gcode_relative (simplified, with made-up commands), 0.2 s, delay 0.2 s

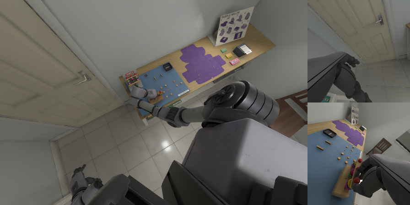R 384 -335 983, -1 1 -100, -63 -78 0, 20, tips 15 30 124, 22 66 125, 5 64 125, -12 43 56, -28 40 51. L 390 290 1165, 0 0 -100, -100 0 0, 96, tips 15 12 123, 26 -105 124, 5 -106 125, -16 -106 122, -40 -102 103. Base. Camera 187 -45 1861, 16 -27 -95, -86 -51 0

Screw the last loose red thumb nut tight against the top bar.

T1 G91 G1 X0.3 Y0.1 Z-0.1 A0.0 B-0.3 C24.0 S22.8
T1 M100 (index) 0.1 1.3 0.0
T1 M100 (ring) 0.1 -1.5 3.7
T1 M100 (little) 1.1 -1.2 3.5
